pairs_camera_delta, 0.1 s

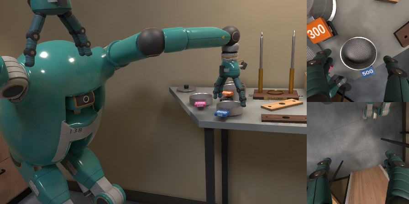R -212 -108 659, 8 96 28, 59 -27 76, 126, tips 0 -75 146, 12 74 147, -12 74 147. L 291 -13 1113, 8 95 29, 45 23 -86, 126, tips 0 73 146, 12 -71 147, -12 -72 147. Base. Camera 382, -8 -96 -28

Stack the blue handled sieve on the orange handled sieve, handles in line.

R: position x=+0 y=+0 z=+0 | L: position x=+1 y=+17 z=+5 grip=-20 thumb thumb_x=+0 thumb_y=-11 thumb_z=+0 index index_x=+0 index_y=+12 index_z=+0 middle middle_x=+0 middle_y=+9 middle_z=+0
